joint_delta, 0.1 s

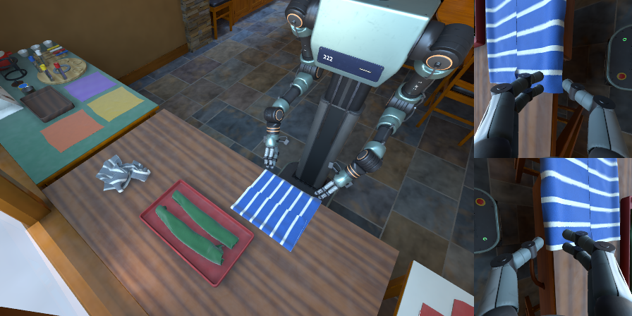R joints -31 -8 110 22 -53 -21, 342 -115 821, 47 37 -80, 86 -1 51, 29, tips 0 -24 145, 12 23 147, -12 22 147. L joints -31 -2 111 27 -54 -20, 343 139 822, 46 -38 -80, -86 1 -51, 29, tips 0 23 146, 12 -22 146, -12 -22 147. Torso joints 836. Base. Camera 978 168 1724, -49 -38 -78, -61 79 0

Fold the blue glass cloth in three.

R461507457603645370505t500497500i500502500m500502500 L459503458597647372505t500502500i500498500m500498500 B500500500
